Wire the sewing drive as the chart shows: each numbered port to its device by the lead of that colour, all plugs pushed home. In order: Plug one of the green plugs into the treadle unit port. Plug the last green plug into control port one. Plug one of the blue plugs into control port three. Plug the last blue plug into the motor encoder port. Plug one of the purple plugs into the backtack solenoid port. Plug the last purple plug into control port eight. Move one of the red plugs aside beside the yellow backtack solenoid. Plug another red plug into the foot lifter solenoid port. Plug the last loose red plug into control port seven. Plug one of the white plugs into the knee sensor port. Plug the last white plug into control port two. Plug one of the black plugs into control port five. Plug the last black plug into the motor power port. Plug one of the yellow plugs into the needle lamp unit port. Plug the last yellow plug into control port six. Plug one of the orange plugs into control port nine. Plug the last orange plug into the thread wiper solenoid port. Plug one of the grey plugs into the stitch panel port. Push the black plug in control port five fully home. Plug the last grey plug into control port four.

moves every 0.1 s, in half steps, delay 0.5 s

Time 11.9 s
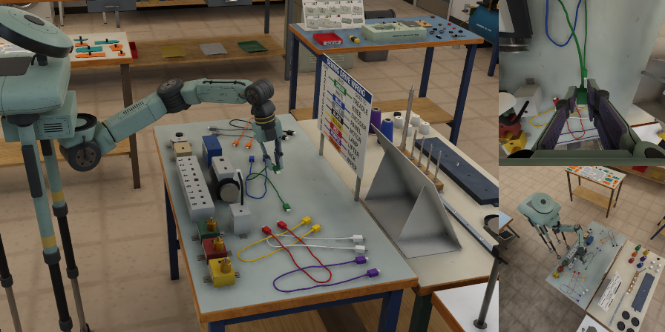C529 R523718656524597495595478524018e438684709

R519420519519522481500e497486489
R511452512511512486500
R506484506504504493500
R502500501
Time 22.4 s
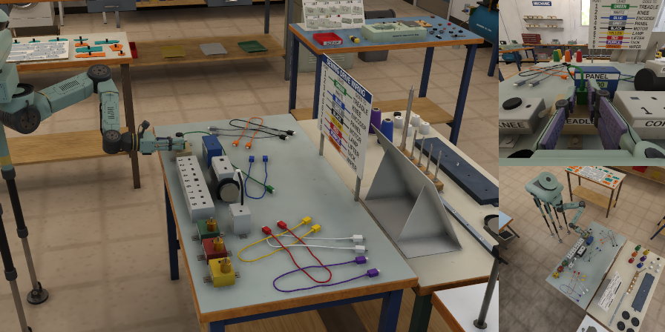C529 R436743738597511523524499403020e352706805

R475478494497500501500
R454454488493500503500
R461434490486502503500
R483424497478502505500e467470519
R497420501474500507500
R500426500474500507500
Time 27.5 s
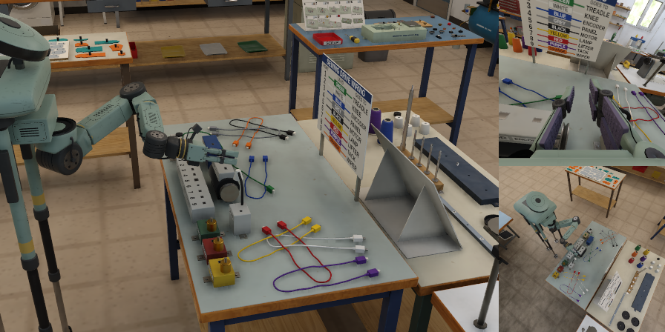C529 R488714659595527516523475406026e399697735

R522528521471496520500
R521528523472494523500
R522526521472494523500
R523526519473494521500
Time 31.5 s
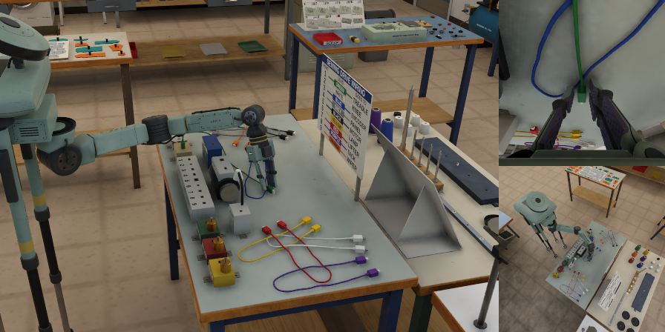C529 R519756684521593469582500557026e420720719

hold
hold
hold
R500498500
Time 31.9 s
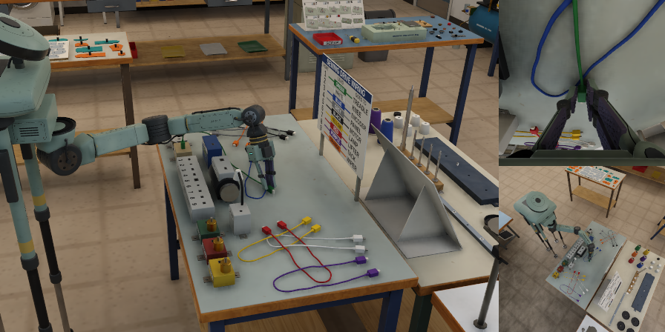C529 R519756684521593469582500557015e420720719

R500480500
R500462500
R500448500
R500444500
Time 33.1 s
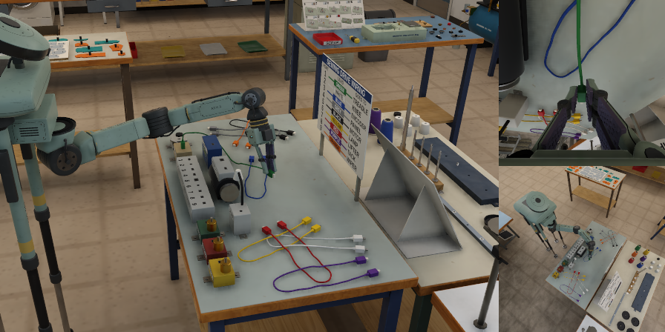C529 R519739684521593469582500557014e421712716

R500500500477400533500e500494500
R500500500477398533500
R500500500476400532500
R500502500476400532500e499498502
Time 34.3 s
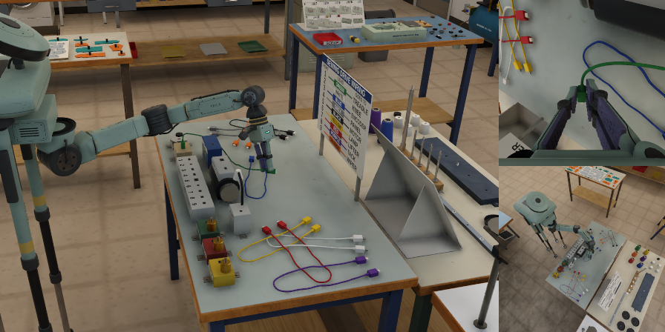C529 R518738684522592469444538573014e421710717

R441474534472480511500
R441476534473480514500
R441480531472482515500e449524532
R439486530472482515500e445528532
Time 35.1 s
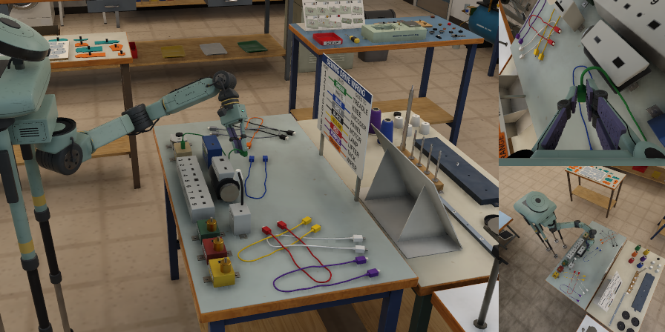C529 R494728700524578442417547529014e399719738

R436500519472486518500
R436500519471486520500
R435500518473488521500e444534510
R435500518473490521500e444532507
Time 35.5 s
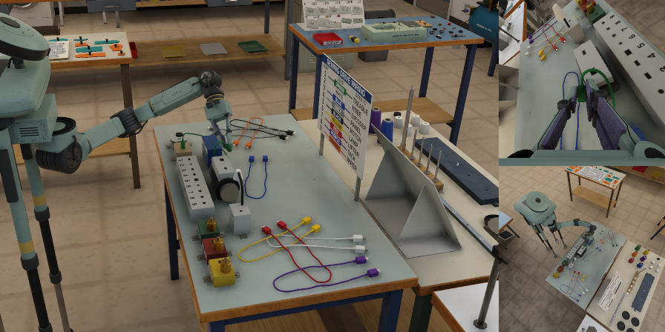C529 R481726706525567430409541507014e387726744

R433500520472490523500e443534505
R436502519473492521500e448534501
R443522516476494520500
R449540513478494517500
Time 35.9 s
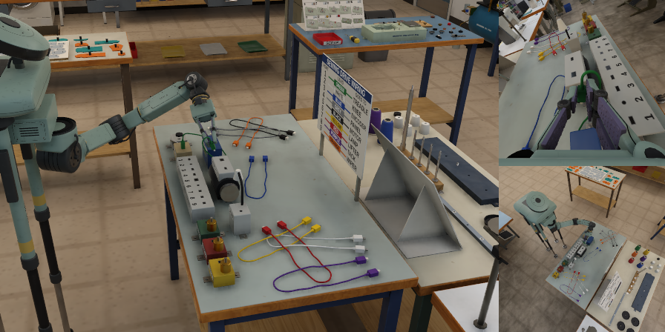C529 R467726710525556421404527489014e375735748

R470542507486496510500
R489532503
R499516502501502503500
hold
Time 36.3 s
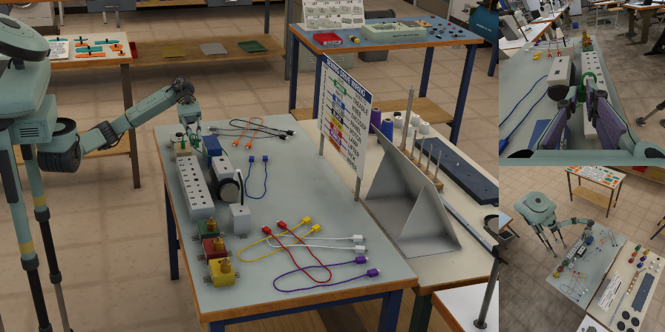C529 R453727715523543413403508478014e363742749

R500500500
hold
hold
hold
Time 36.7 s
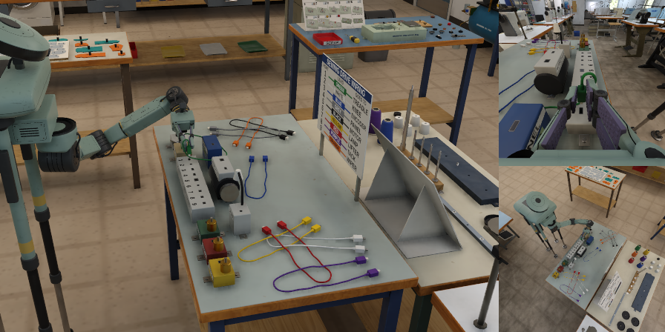C529 R447735716523537410403500475014e356751747

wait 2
R499502509
R498506515499500502500
R500510512
R501514503
R500514500
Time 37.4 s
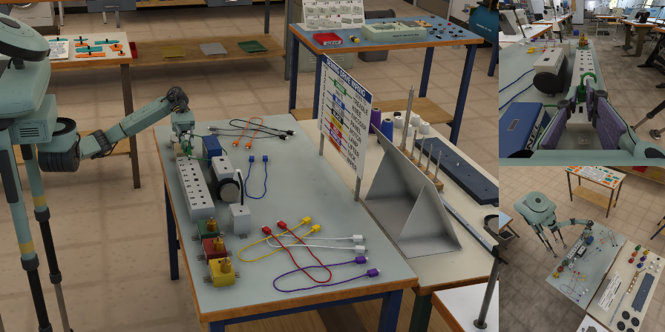C529 R447735716522537410403499476014e356751747

R500512500
R500510500
R500510500
R500514500
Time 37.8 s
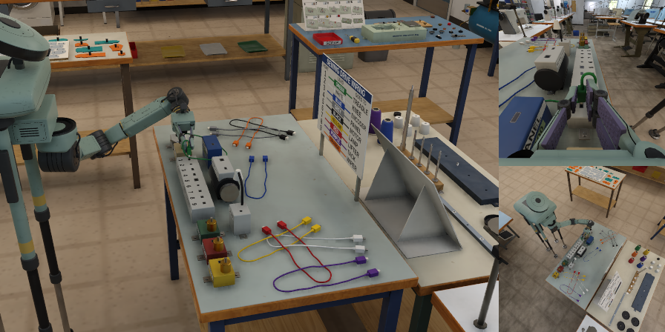C529 R447736718522537410403498476014e356751747

R501522498
R504526498503500502500
R507530497
R508536495508498503500e494504499
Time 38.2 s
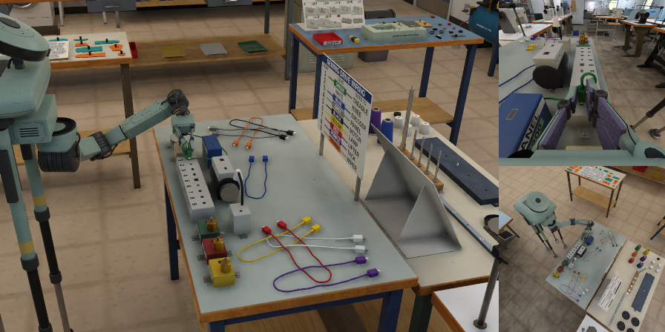C529 R447738718522537410403498476014e356752746

R508540495e491504499
R508542495508500505500e494506499
hold
hold
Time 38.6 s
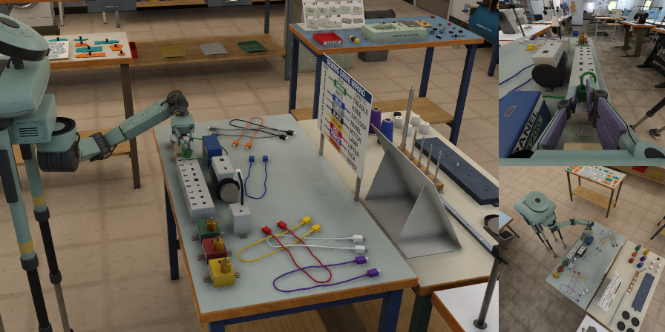C529 R446739719522536409403498476014e355753746

hold
R508528495504498505500
R508516495502498504500
R506506494502500504500
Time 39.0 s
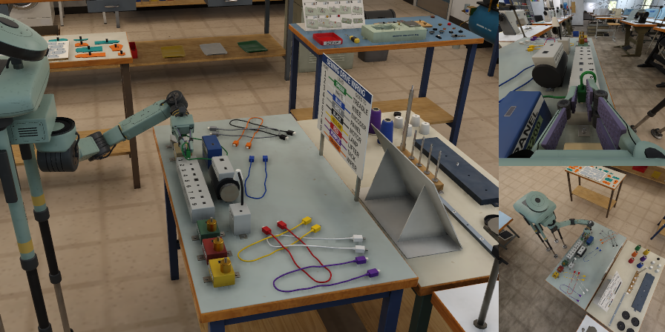C529 R446739719522536409403500476014e355753746

R506496494
R505484496
R502474497
R501478494
R502488489
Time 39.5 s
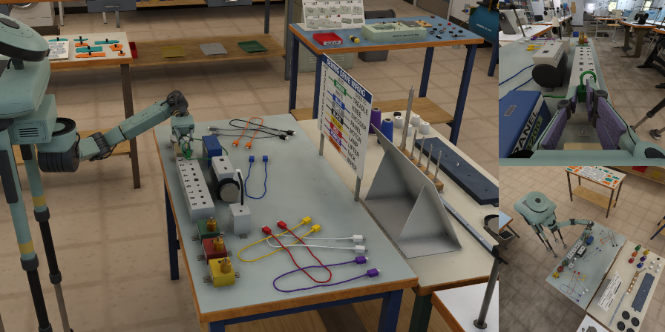C529 R446739719522536409403498476014e355753746

R503496492
hold
R500500500
hold
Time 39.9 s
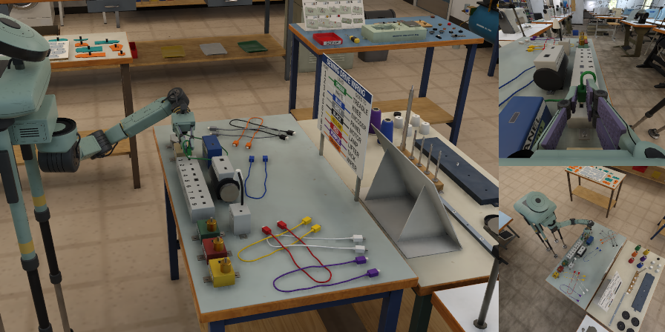C529 R447736718522537410403498476014e356751747

hold
hold
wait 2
R499504506499500497500
R497506512498500496500
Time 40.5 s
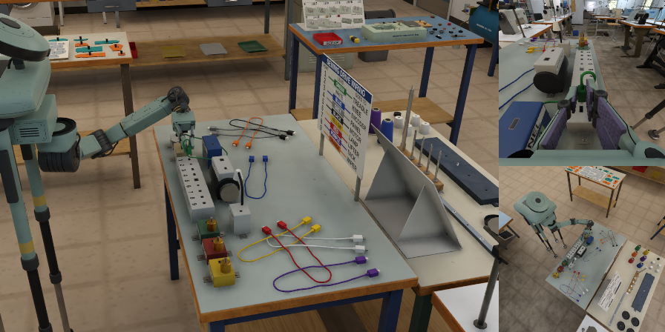C529 R448735717522537410403498476014e356750747

R498510511498500496500
R498514503
R500516500
R500514500
R500512500
R500508500
R500510500
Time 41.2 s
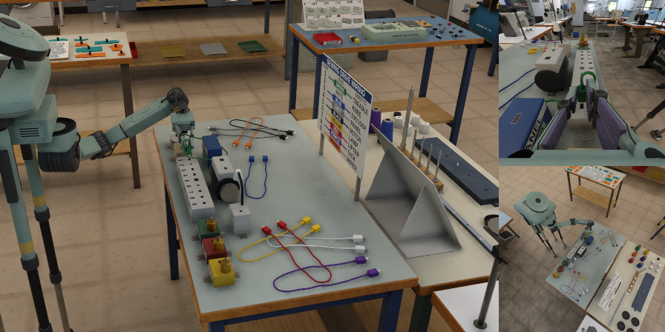C529 R447736718522535409403500476014e356752747

R500516500
R500520500502500501500
R500524500
R500528500505498503500e491502499
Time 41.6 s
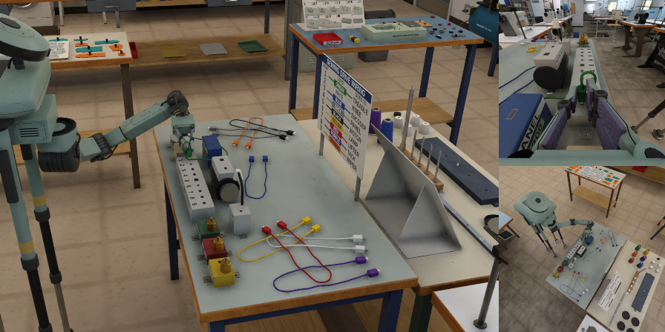C529 R447739718522535409403500476014e356754746

R500530500507498504500
R500524500
hold
hold
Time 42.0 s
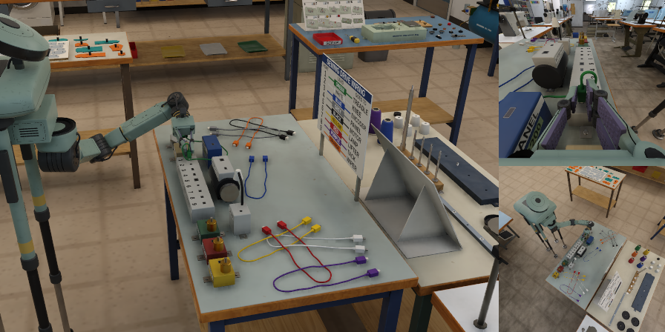C529 R447740718522535409403500477014e356754746

R502512501502500504500
R502502501499500502500
R500500500
R500498500
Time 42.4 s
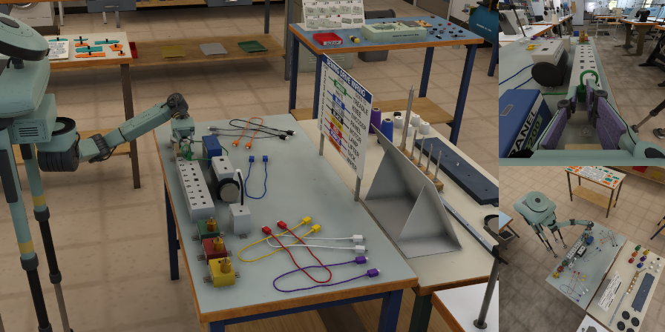C529 R447742718523536410403501476014e355754745

hold
hold
R500500500498500499511
hold
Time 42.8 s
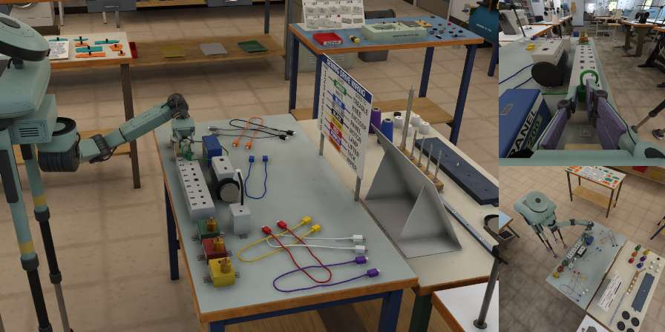C529 R447742718522535409403500476014e355755745

R500502500
hold
hold
hold
hold
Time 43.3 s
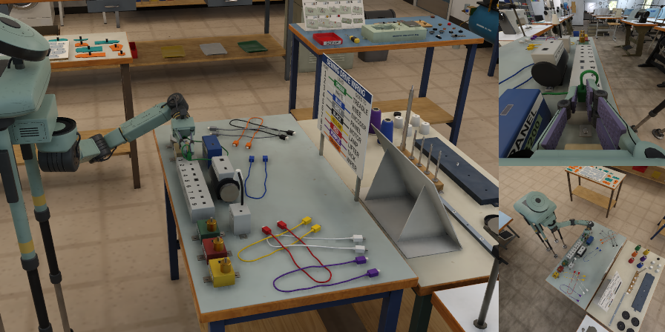C529 R447742718523536409403500476015e355755745

hold
R494472525
R489444545
R490422539
R496418518503500502500e511438521
R499426506513500501500e509434520
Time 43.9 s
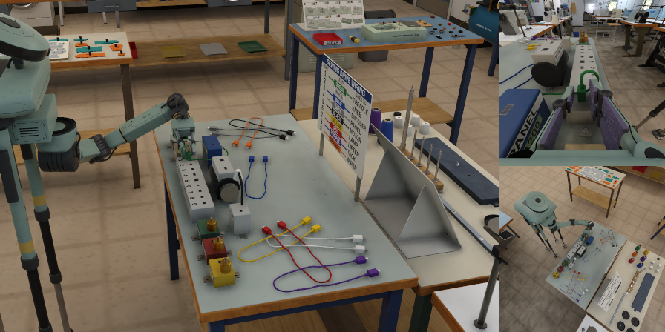C529 R447742718523535409403500476025e355755745

R499446502521502501500e509438515
R500470500525502501500e507446511
R502484501527502502500e505454508
R499496502518502502500e502474504
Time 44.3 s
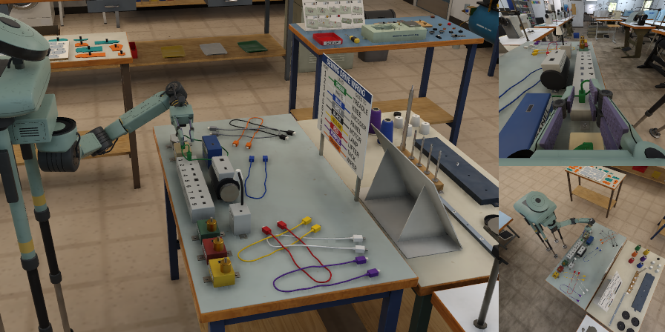C529 R446729725523536409403500476025e356748748

hold
hold
hold
B501501500
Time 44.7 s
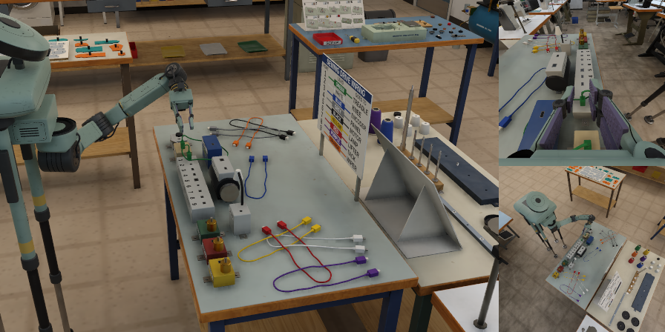C529 R445719726521550416403503477025e358734751

B508506500
R502500501 B520515500
B532523500
B539528499
B537526499
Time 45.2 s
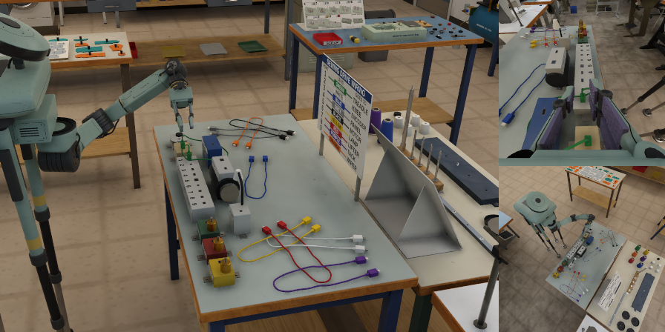C529 R445719726520555419402503478025e359731752

B529521500
B515511500
hold
hold
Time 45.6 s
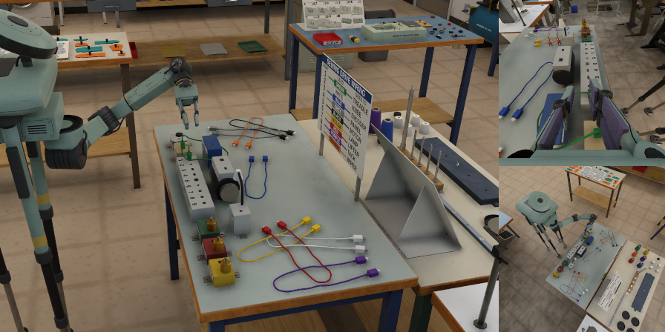C529 R452718733520555419403504478025e365731759

hold
hold
hold
hold
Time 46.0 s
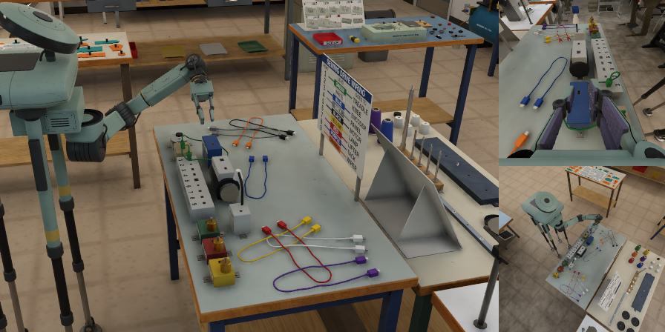C529 R464719744520555419402503478025e377731770

R526512495515502502506
R553524491531502503500
R566528485538504503500
R565526486538504503500
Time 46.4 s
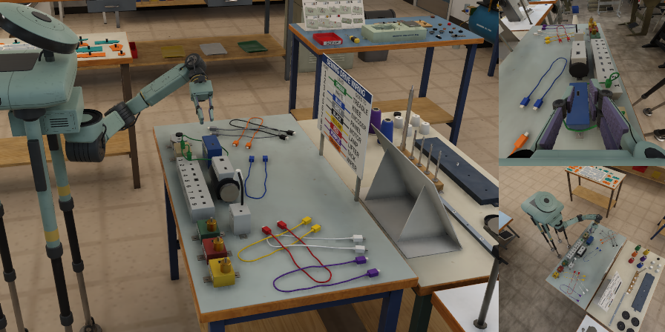C529 R463719743520555419402503478025e376731769

R564526488536504503500
R567526487537504504500e556448485
R564526488537504504500
R564526488537504504500
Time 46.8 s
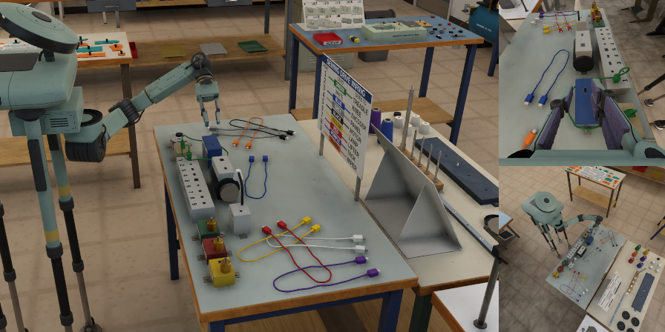C529 R470722742518566427402505480031e381727769

R563526490536504503500
R566526489537504504500
R564526488537504504500
R564524488537506504500e566462458
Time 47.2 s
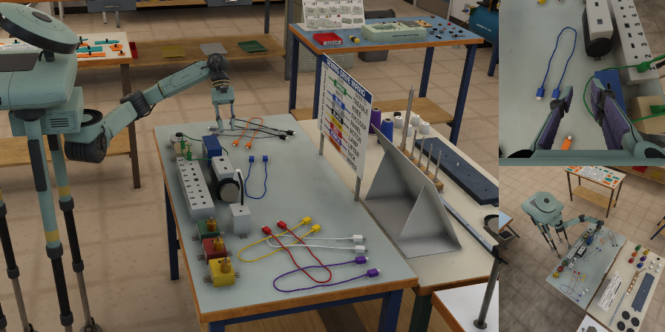C529 R484728739513584447401507486031e393717767

R564524488536506506500e568460451
R564526488536506506500
R564532488538506507500
R560536490535506508500
